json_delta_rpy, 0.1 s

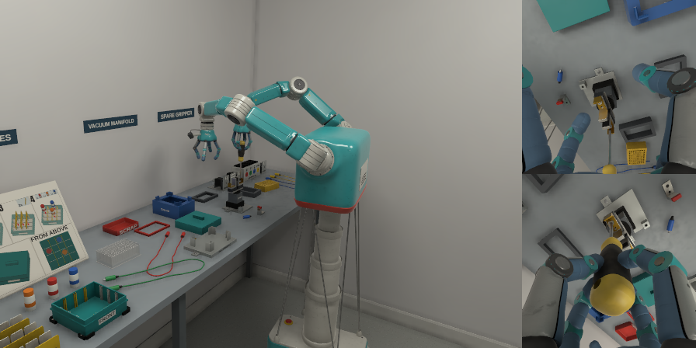R 469 -29 1149, 2 -1 -100, -8 100 -1, 23, tips 0 -15 123, 20 0 122, 0 21 122, -18 0 122. L 551 157 1129, 0 0 -100, 94 35 0, 60, tips 0 37 123, 95 0 110, 0 -36 123, -93 0 111. Base. Camera -329 1670 1549, 36 -89 -27, -92 -39 4

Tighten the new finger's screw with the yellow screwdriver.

{"right": {"grip": 0.06, "index": {"index_x": 1.0, "index_y": 0.0, "index_z": 1.0}, "middle": {"middle_x": 0.0, "middle_y": 0.0, "middle_z": 1.0}}, "left": {"grip": 0.48}}
